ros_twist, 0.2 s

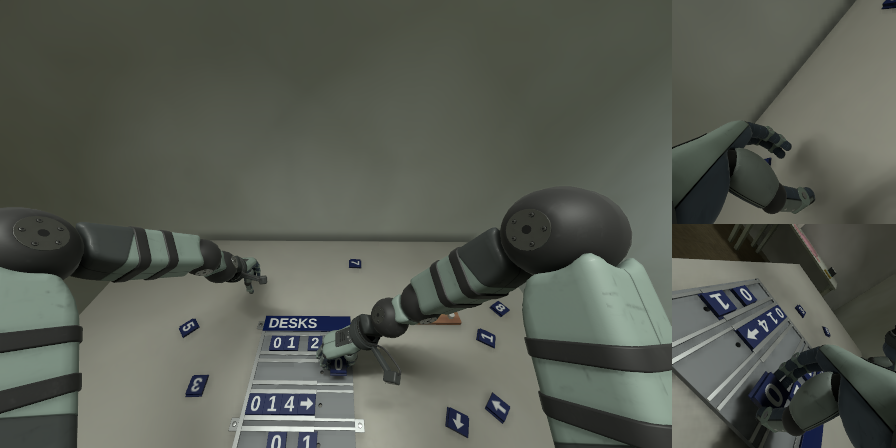R 368 7 55, 0 1 -100, -2 100 1, 32, tips 12 14 104, 20 59 105, 5 59 105, -8 36 47. L 579 260 69, -1 -1 -100, -100 -7 1, 48, tips 12 -9 104, 20 -70 106, 6 -69 106, -8 -34 55. Base. Camera 141 4 642, 78 2 -62, 3 -100 0

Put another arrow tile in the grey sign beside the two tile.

right_twist: {linear: {x: 0.000, y: -0.002, z: 0.000}, angular: {x: 0.00, y: 0.00, z: 0.00}}
right_gripper: {position: 0.017}
right_thumb: {thumb_x: 0.000, thumb_y: 0.000, thumb_z: 0.000}
right_index: {index_x: 0.000, index_y: 0.000, index_z: 0.000}
right_middle: {middle_x: 0.000, middle_y: 0.000, middle_z: 0.000}
right_ring: {ring_x: 0.000, ring_y: 0.000, ring_z: 0.000}
left_twist: {linear: {x: 0.129, y: 0.154, z: -0.017}, angular: {x: 0.05, y: -0.03, z: 1.33}}
left_gripper: {position: 0.048}
left_thumb: {thumb_x: 0.000, thumb_y: 0.000, thumb_z: 0.000}
left_index: {index_x: 0.000, index_y: 0.000, index_z: 0.000}
left_middle: {middle_x: 0.000, middle_y: 0.000, middle_z: 0.000}
left_ring: {ring_x: 0.000, ring_y: 0.000, ring_z: 0.000}
cmd_vel: {linear: {x: 0.000, y: 0.000}, angular: {z: 0.00}}
